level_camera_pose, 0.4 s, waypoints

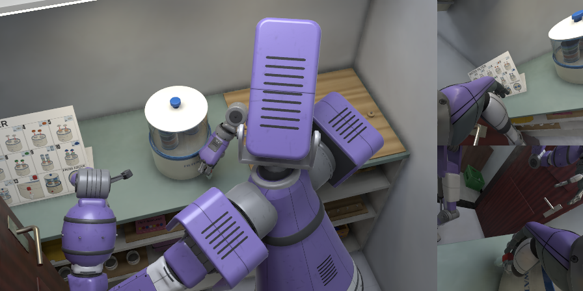R -67 1236 892, -21 97 9, -61 -6 -79, 13, tips 15 33 124, 23 59 125, 6 61 124, -10 43 55. L -356 1027 657, -1 100 -1, 60 0 -80, 96, tips 15 13 123, 21 -106 124, 4 -106 125, -13 -107 122. Base. Camera 1307, -2 78 63, 100 3 0
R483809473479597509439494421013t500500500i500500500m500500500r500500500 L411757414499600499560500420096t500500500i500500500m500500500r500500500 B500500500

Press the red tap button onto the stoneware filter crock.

R483809473478597509439494421018t500497500i500504500m500503500 L411757414500600500559500420096
